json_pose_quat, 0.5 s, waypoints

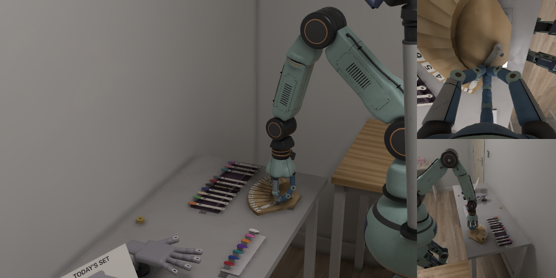R 367 -50 813, -2 1 -100, -85 53 2, 1, tips 0 -10 147, 6 5 146, -6 5 146. Base. Camera -230 1511 1753, 44 -80 -40, -88 -47 -3
{"arm": {"position": [0.367, -0.050, 0.813], "rotation": [0.005, 0.484, -0.875, -0.009], "gripper": 0.001, "thumb": [0.000, -0.010, 0.147], "index": [0.006, 0.005, 0.146], "middle": [-0.006, 0.005, 0.146]}, "base": [0.000, 0.000, 0.000]}

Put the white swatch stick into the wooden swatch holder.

{"arm": {"position": [0.367, -0.050, 0.810], "gripper": 0.009, "thumb": [0.000, -0.014, 0.146], "index": [0.012, 0.007, 0.146], "middle": [-0.012, 0.007, 0.146]}}
